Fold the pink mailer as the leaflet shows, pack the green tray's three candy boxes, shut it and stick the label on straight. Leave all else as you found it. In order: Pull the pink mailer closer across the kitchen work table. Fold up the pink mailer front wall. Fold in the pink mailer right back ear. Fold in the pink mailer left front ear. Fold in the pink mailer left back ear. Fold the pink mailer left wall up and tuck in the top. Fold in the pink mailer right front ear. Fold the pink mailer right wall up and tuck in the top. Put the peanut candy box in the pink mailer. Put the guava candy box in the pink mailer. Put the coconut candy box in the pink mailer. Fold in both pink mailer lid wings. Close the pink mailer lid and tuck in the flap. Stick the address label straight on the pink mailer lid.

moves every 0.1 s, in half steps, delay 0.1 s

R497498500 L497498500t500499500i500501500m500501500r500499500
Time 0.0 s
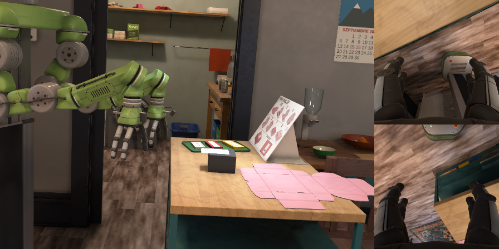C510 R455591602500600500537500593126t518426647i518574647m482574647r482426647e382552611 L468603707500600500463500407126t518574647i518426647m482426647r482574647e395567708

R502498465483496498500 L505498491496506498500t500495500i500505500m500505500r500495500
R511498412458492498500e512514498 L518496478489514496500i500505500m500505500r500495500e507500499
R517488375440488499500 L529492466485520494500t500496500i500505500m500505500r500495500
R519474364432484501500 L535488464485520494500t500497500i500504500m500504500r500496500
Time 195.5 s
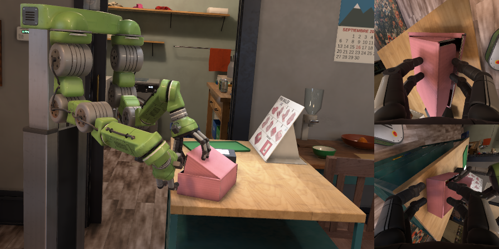C510 R491605589522553582514415551044t518470647i518530647m482529646r482470646e426562594 L510599620543589484417546531057t518538646i518465646m482465647r482537646e449579689

L495512504504500515500t500498500i500503500m500504499r500496500
L495510504508500522500t500496500i500505500m500506499r500494500
L497508503510500525500t500495500i500507499m500508499r500492499
L498508504510500528500t500497500i500505499m500506499r500494499
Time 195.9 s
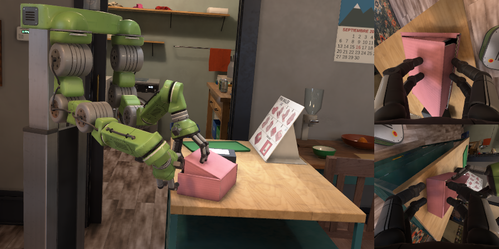C510 R492605589522553582514415551044t518470647i518530647m482529646r482470646e426562594 L509602621534593488412536532055t518536647i518465646m482465646r482536647e450577688

L498508504510500528500t500499500i500503500m500503500r500497500
L498512504510500525500t500501500i500502500m500502500r500499500
L498516504510500525500t500499500i500503500m500504500r500498500
L498516504508500522500t500502500i500497500m500497500r500503500
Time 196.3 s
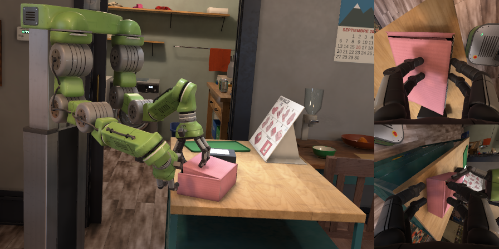C510 R492605589522553582514415551044t518470647i518530647m482529646r482470646e426563594 L508604621516598494408517534053t518535647i518466646m482467646r482533647e456570684

L494516505504500515500i500496501m500496501
L494514505m500495501r500503500
L495508504501500504500i500497501
L497502503501500502500i500498500m500497500
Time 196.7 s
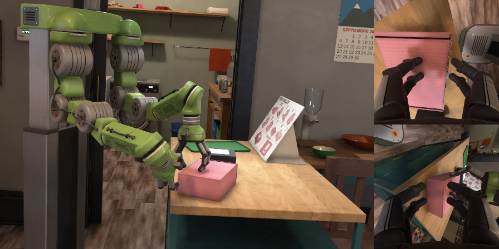C510 R492605589522553582514415551044t518470647i518530647m482529646r482470646e426562594 L507606621508600497407508534057t518536647i518463647m482464647r482536646e458567682

hold
Lm500499500
Rt500503500i500497500m500498500r500503500 L500496503m500501500
Rt500505500i500495500m500495500r500505500 L500484503
Rt500505500i500495500 L498470507i500501500
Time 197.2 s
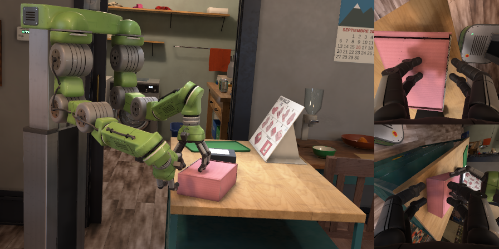C510 R492605589522553582514415551042t518471647i518529647m482529646r482470646e426562594 L507606622507600498406508535058t518536647i518462647m482462647r482536646e458567682

Rt500505500i500495500m500495500r500505500 L492454525499498496500m500501500
R501492504496500501500t500503499i500496499r500503499 L486450550498496488500
R515460509475502507500t500506498i500491497m500492498r500509498 L485466574495494478500
R534430516452504513500t500501500i500499500m500499500r500501500 L487488593495490468500
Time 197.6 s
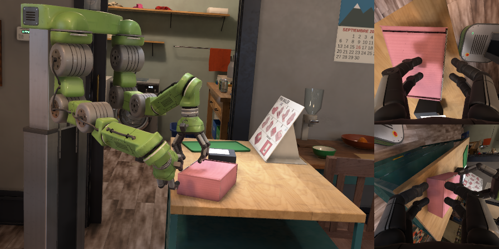C510 R492605589522553582515416551030t518477646i518523646m482523646r482476646e426562594 L506598626511599497406512533058t518536647i518463647m482463647r482536646e456564686

R554430528443506515500t500503500i500496500m500496499r500504500 L489500601494488464500
R568446540446506516500t500498501i500504501m500503501r500497501 L492504602493488462500
R581460543447506514500i500503501r500498501 L492506599494488461500
R585466545449506513500 L493506596494486461500
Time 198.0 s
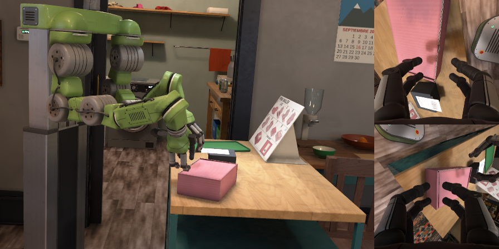C510 R502593593517581556524442577024t518480646i518519646m482520646r482480646e430557601 L504597646536593493410536525057t518536647i518463647m482463647r482536646e442576704

R583470546450504515500 L491506597494486461500
R583468549450506515500 L491504597494488461500
R583468549449506513500 L490504598494488461500
R576470546450504512500 L490504598494488461500
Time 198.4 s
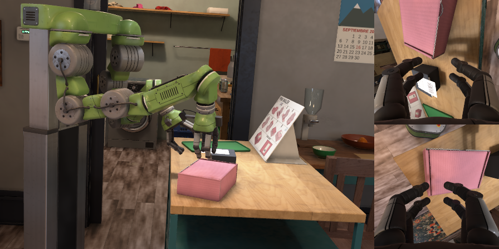C510 R520587601508597522532477592029t518478646i518522647m482522646r482478647e445551609 L504597665561579493422561515057t518536647i518463647m482463647r482536646e427585725

R548482531468502508500 L491506597493486462500
R514494511e514480514 L495506592494488464500
L499514575495490468500
L504524553497492474500
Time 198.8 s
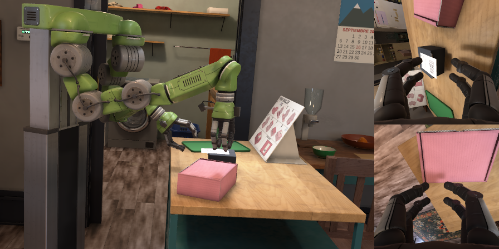C510 R531583608502600498535501594029t518478646i518522647m482523646r482478647e457545617 L503598686580560495440580504057t518536647i518463647m482463647r482536646e410583749

L516538526
L523548510
L520532502
Le498524491
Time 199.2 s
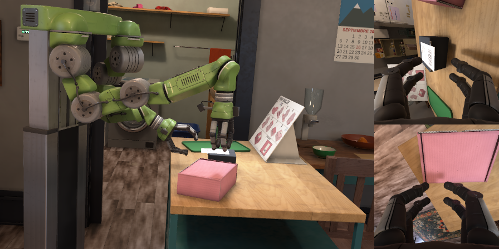C510 R530583607503600499535500594029t518478646i518522647m482523646r482478647e456544616 L506605694586550498450586502057t518536647i518463647m482463647r482536646e401582752

R497498500 Le503520500
hold
hold
hold
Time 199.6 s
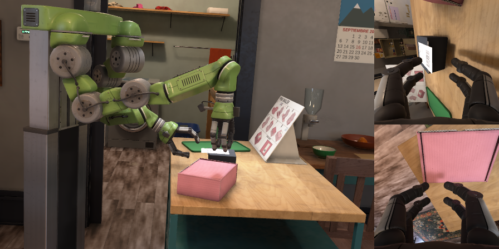C510 R531583607503600499535500594029t518478646i518522647m482523646r482478647e456544616 L507607694586550498450586502057t518536647i518463647m482463647r482536646e400584751

hold
R499500498 L497500497
hold
L497500497
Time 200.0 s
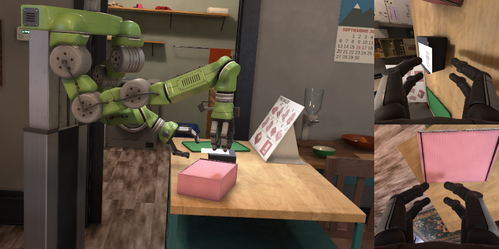C510 R531583607502600499535500594029t518478646i518522647m482523646r482478647e456544616 L507607693586551498450586501057t518536647i518463647m482463647r482536646e401584751

hold
hold
hold
L516502500t500495500i500505500m500505500r500495500
L536506499500500497500
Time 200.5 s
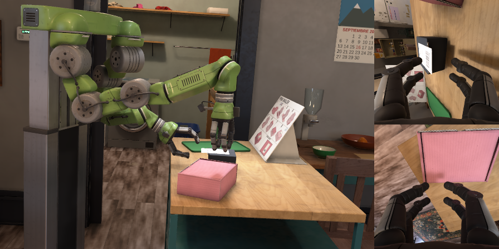C510 R531583607502600499535500594029t518478646i518522647m482523646r482478647e456544616 L507607693586550498450586501057t518536647i518463647m482463647r482536646e401584751

L543506499t500495500i500505500m500505500r500495500
L537504498t500495500i500505500m500505500r500495500
L534502498t500495500i500505500m500505500r500495500
L530500499t500495500i500505500m500505500r500495500
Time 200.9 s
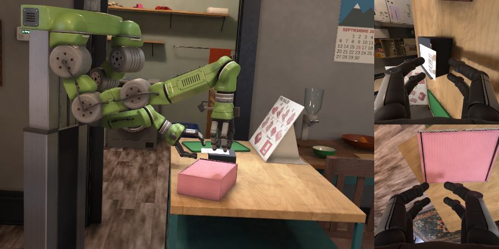C510 R531583607502600499535500594029t518478646i518522647m482523646r482478647e456544616 L516608693587550498450587502046t518530647i518469647m482469647r482531647e401588741

R497498500 L518500501t500495500i500505500m500505500r500495500
Lt500495500i500505500m500505500r500495500
Lt500495500i500505500m500505500r500495500
Lt500495500i500505500m500505500r500495500
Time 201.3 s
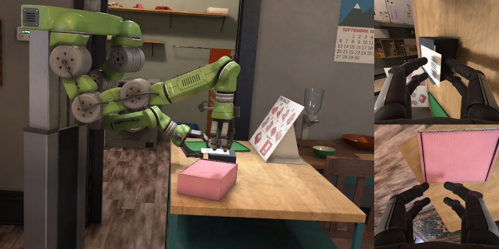C510 R531583607502600499535500594029t518478646i518522647m482523646r482478647e456544616 L520608693587550498451587502033t518524647i518475647m482475647r482525647e402590736

Lt500495500i500505500m500505500r500495500
L497498500t500495500i500505500m500505500r500495500
Lt500495500i500505500m500505500r500495500
Lt500495500i500505500m500506500r500495500
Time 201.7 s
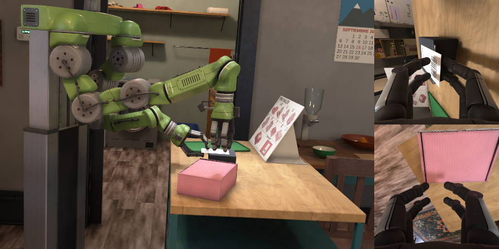C510 R531583607502600499535500594029t518478646i518522647m482523646r482478647e456544616 L520608693587550498450587502021t518517647i518481647m482481647r482519647e402590737

Lt500495500i500505500m500506500r500495500
Lt500495500i500505500m500506500r500495500
Lt500495500i500505500m500506500r500495500
Lt500495500i500505500m500506500r500495500
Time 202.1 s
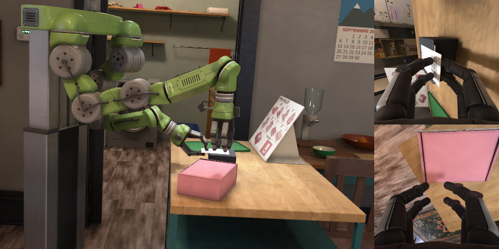C510 R531583607502600499535500594029t518478646i518522647m482523646r482478647e456544616 L520608693587550498450587502009t518511647i518486647m482487647r482513647e402590737

Lt500495500i500505500m500506500r500495500
Li500506500m500505500r500495500
Lt500498499i500503499m500503498r500498499
Lt500495497i500507496m500508496r500494497
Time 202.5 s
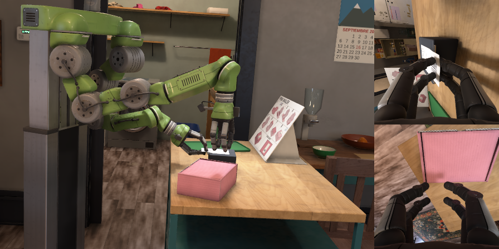C510 R531583607502600499535500594029t518478646i518522647m482523646r482478647e456544616 L520608693587549498451587502000t518507647i518491648m482492648r482508647e402590737

Lt500491496i500512494m500513494r500490495
Lt500490495i500513493m500515492r500488494
L497498500m500515493r500489495e500486500
L498486501t500492496r500490495e500486497
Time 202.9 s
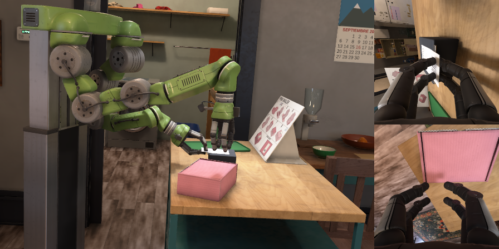C510 R531583607502600499535500594029t518478646i518522647m482523646r482478647e456544616 L520608693587549498451587502000t518505646i518492646m482493647r482506646e402590737

L500474500i500512495
L500466500
L500462500
L500462500
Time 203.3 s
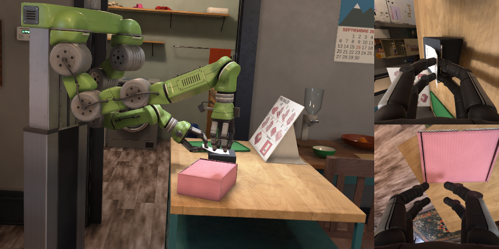C510 R531583607502600499535500594029t518478646i518522647m482523646r482478647e456544616 L521604693587550498450587502000t518505646i518493646m482494646r482506645e403588736

R497498500 L502462499
L502464499
L499462498
L493462501
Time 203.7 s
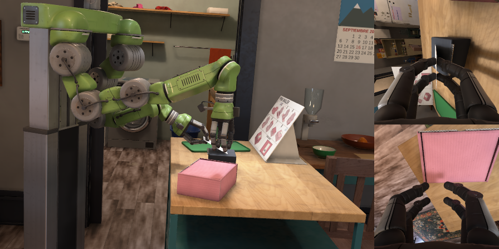C510 R531583607502600499535500594029t518478646i518522647m482523646r482478647e456544616 L521596693587550498450587502000t518505646i518493646m482494646r482506645e405588734

L490460500e510502497
Re502498499 L488462494e517512496
L487466484500502500500e524510498
L489476468500504500500e531506500
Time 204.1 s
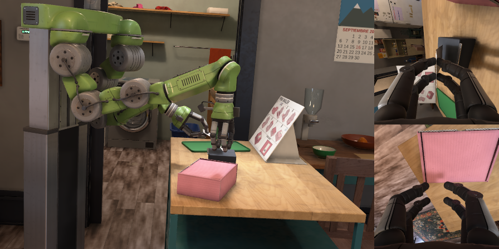C510 R531583607502600499535500594029t518478646i518522647m482523646r482478647e456544616 L520588692587550498450587502000t518505646i518493646m482494646r482506645e407588734

L491486448500508500500e540506499
L494496433500510500500e545510495
L495500424500510500500e548512487
L493502421500512500500e546512481
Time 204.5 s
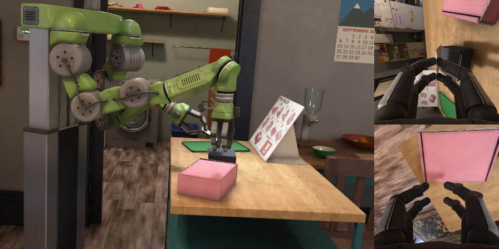C510 R531583607503600499535500594029t518478646i518522647m482523646r482478647e456544616 L518585683587550493451587504000t518505646i518493646m482494646r482506645e415590734

L493502421500512500500e541510474
L494502423498512501500e539508469
L496502421498512501500e535508464
L494502420500512500500e533508461
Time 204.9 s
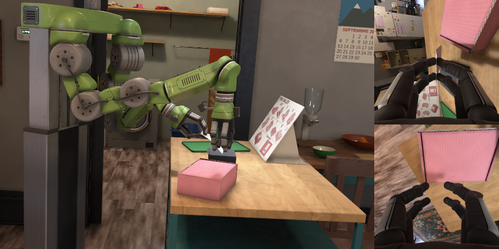C510 R531583607503600499535500594029t518478646i518522647m482523646r482478647e456544616 L518586666586550487451587508000t518505646i518493646m482494646r482506645e424592729

L493502421500512500500e531506459
L494502423500512500500t500492496r500491497e527506457
L494502423500512500500e524504457
L494502423500512500500e523502456
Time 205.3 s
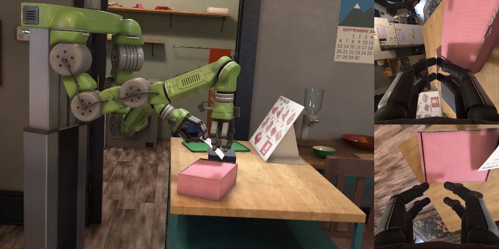C510 R531583607502600499535500594029t518478646i518522647m482523646r482478647e456544616 L517587649584550480452587512000t518505646i518493646m482494646r482506645e431593720

L494502423498512501500e520500455
L494502423498512501500e519498456
L495502430499512498500e516498459
L495500455e510500474
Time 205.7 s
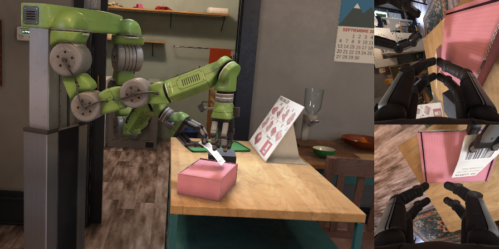C510 R531583607502600499535500594029t518478646i518522647m482523646r482478647e456544616 L516587632582550473453587516000t518505646i518493646m482494646r482506646e436593710

L496500485e502500490
L497498500e500498500
Le500500500
hold
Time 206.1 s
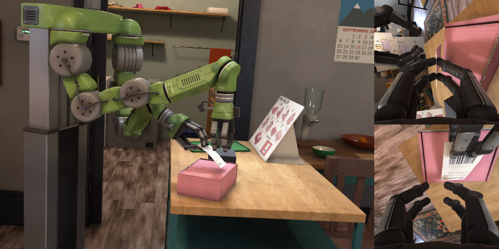C510 R531583607503600499535500594029t518478646i518522647m482523646r482478647e456544616 L516588626582549470454587517000t518505646i518493646m482494646r482506646e437593707

hold
L498498501
hold
hold
L501508502
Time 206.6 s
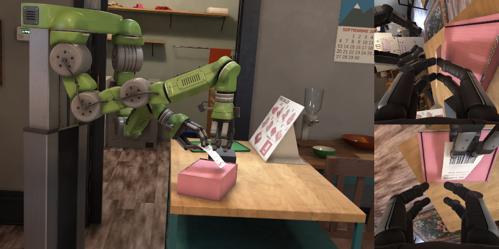C510 R531583607502600499535500594029t518478646i518522647m482523646r482478647e456544616 L516588626582549470454587517000t518505646i518493646m482494646r482506646e437593707

L503518500
L501522502
L498520501
L496518501
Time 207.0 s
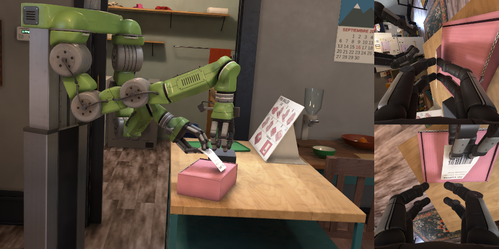C510 R531583607502600499535500594029t518478646i518522647m482523646r482478647e456544616 L516591626582549470454587517000t518505646i518493646m482494646r482506646e437594708

R498500504 L493516501
R500510516502500499500 L490516503
R500522528 L489516506
R501528536502500499500 L489516506
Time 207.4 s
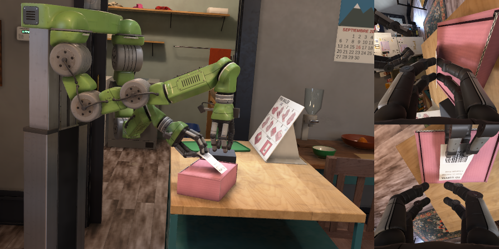C510 R531585609503600500535499594029t518478646i518522647m482523646r482478647e456544617 L515595626582549470454587517000t518505646i518493646m482494646r482506646e436595710

R502528537503500497500 L488516504
R501528536 L490516503
R499530534502500499500 L491516502
R500530528503500497500 L493518503
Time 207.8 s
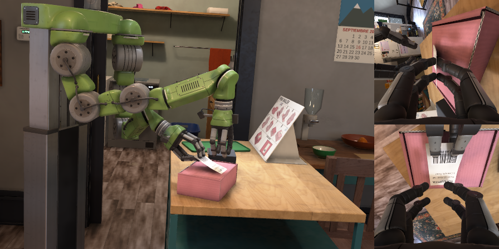C510 R532591616504600501535498594029t518478646i518522647m482523646r482478647e455549620 L513599627582549470454587517000t518505646i518493646m482494646r482506646e435595712

R499528521 L493518503
R494528512 L491518502
R492530506 L491516502
R491532502 L494510502
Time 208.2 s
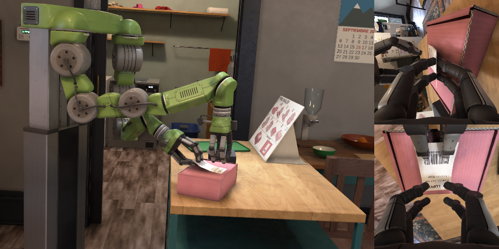C510 R531597620505600502535496594029t518478646i518522647m482523646r482478647e454553621 L512603627582549470454587517000t518505646i518493646m482494646r482506646e434596714

R493528503
R494524502
R497518500
R497516500
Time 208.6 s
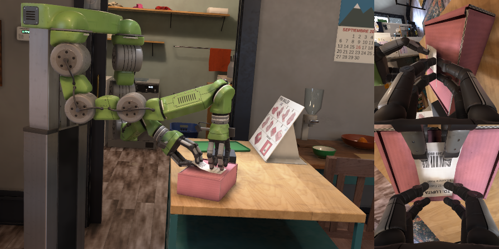C510 R530603621505600502535496594029t518478646i518522647m482523646r482478647e452557622 L512604628582549470454587517000t518505646i518493646m482494646r482506646e434596715

R497516500
R498516501e500518500 Le500498500
R498518501
R497518503t500498501
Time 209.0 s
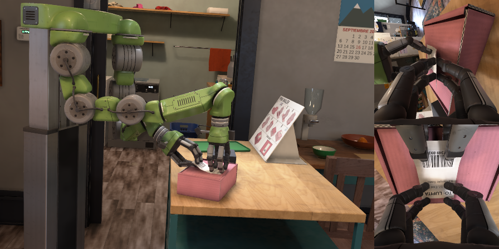C510 R531605620505600502535497594028t519479646i518522647m482523646r482478646e452559622 L512604628582549470454587517000t518505646i518493646m482494646r482506646e434596715

hold
Rt500498502
hold
Rt500497502r500499500 Lt500494497i500509496m500510495r500493497
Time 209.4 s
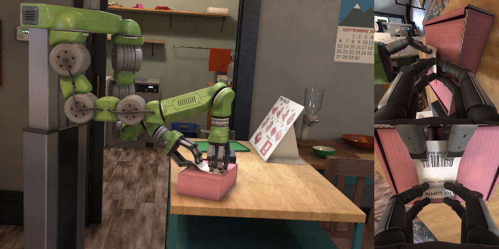C510 R531605620505600501535497594028t519479646i518522647m482523646r482478646e453559622 L512604628582549470454587517000t518505646i518493646m482494646r482506646e434596715

Lt500498499i500503499m500504499r500498499
Lt500501500i500499500m500499500r500501500
Rt499496502 Lt500501500i500499500m500499500r500501500
Rr500498501 Lt500502500i500498500m500498500r500502500
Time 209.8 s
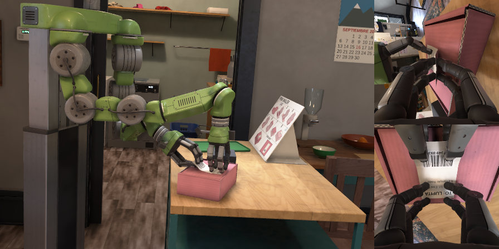C510 R531605620504600501535497594028t519479646i518522647m482523646r482478646e453559622 L512604628582549470454587517000t518507646i518492646m482493647r482507646e434596715

Li500497500m500497500r500502500
Lt500505500i500494500m500494500r500506500
Rt499496502 Lt500511499i500491500m500491500r500511500
Rt499496503 Lt500511499i500493500m500492500r500513500
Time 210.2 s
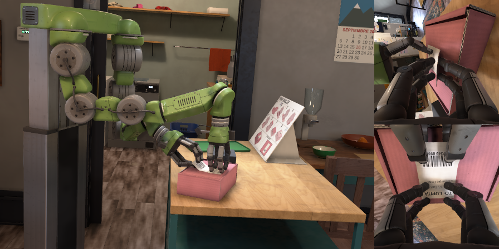C510 R531605620504600501535497594028t519478646i518522647m482523646r482478646e453559622 L512603628582549470454587517007t518511647i518488646m482489647r482509646e434596715

Rt499495503 Lt500509499r500513500
Rr500499501 Lr500513501
L494508502501500502500t500505500r500513501
R497520500r500501500 Lt500501500i500503499m500505498r500502500
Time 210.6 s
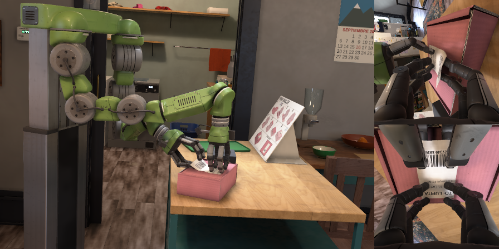C510 R531605620504600501535498594028t519478647i518523647m482523646r482477647e453559622 L512602627582549470454587517021t518519645i518482646m482482647r482514645e434595714

Lt500496499i500509497m500510497r500495499
Lt500492498i500513495m500514495r500490497
Rt499494502 L497506503
Lt500497500i500505499m500505498r500495498
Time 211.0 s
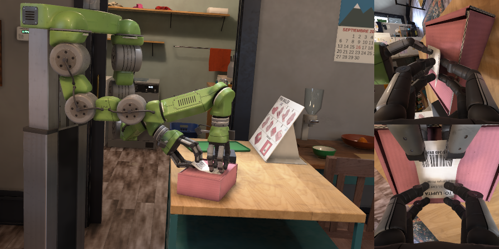C510 R530605620504600501535497594028t518478647i518523647m482523646r482477647e453559622 L511603628581550470453587517005t518513644i518492643m482493643r482509644e434596714

Lt500500501i500499502m500500501r500498500
Lt500506503i500487505m500486504r500511503
Lm500484504r500513503
Rt499493501 Lt500506502m500489503r500514503
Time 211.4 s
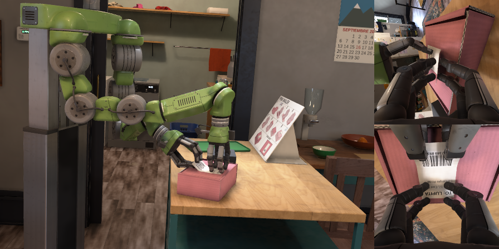C510 R530605620504600501535497594028t518478647i518523647m482523646r482478647e453559622 L511603628582549470454587517010t518514645i518488645m482487645r482511645e434596715

L498502501m500497501r500513502
Rt499493502 L498500501500502500500t500503501m500501500r500513502
L498498501r500513502
L498498501500502500500t500499500r500512501
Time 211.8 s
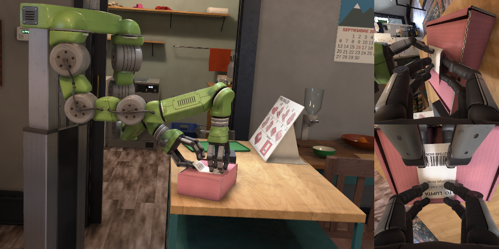C510 R530605620505600501535497594029t518477646i518523647m482523646r482477646e453559622 L512602628581549469454587517021t518519647i518482647m482481647r482516647e434595715

Lr500511501
hold
Rt500494502 L496504501501502502500r500508501
L493504503501504502500r500507501
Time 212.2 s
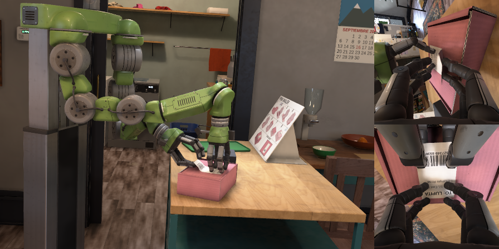C510 R530605620505600501535497594029t518477646i518523647m482523646r482477646e453559622 L512601628581549469454587518020t518518647i518482647m482481647r482520647e434595715

L488504504500504500500r500506501
L488504504500504500500
L490502503500504500500r500505501
L493502503500504500500r500502501
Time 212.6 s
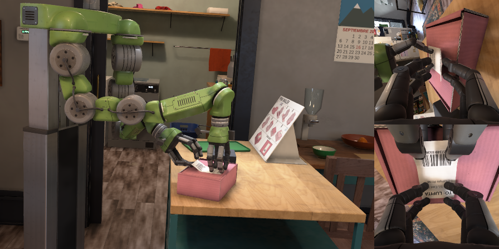C510 R530605620505600501535497594029t518477646i518523647m482523646r482477646e453559622 L509602629580550466454587519020t518518647i518482647m482481647r482523647e433595717

L491502505500506500500r500501500
L489500506500508500500r500499500
L488500507498510501500
Rt500494503 L486500509500512500500r500496499
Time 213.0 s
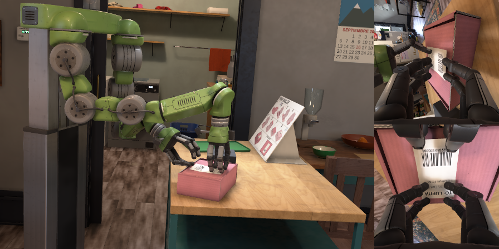C510 R531605620505600501535497594029t518477646i518523647m482523646r482477646e453559622 L507602630578550463455587522020t518518647i518482647m482481647r482523648e432595720

L486500509500514500500r500496499
L488500507500512500500r500496499
L491500505500508500500
hold
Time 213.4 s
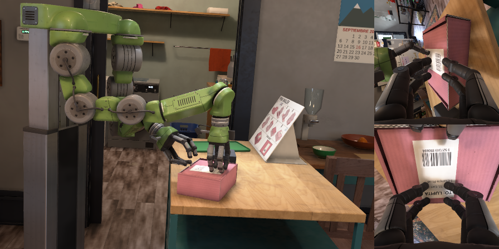C510 R531605621504600501535498594029t518477647i518523647m482523646r482477647e453559622 L504602631575550456457587525020t518518647i518482647m482481647r482519647e429595726

Rt500494502 L502502499
hold
Rt500495502 L501500502500502500500
L502498522500512500500
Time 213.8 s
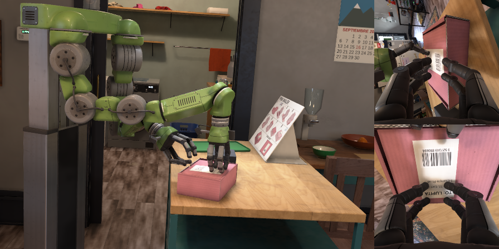C510 R531605620504600501535498594029t518477647i518523647m482523646r482478647e453559622 L504602631574549455458587526020t518518647i518482647m482481647r482518646e429595727

Rt500495501 L507494543503522503500
L515490557508528509500
R496518501 L524484558517532517500m500501500
R490514503500500500500 L535480556529536526500e511490434
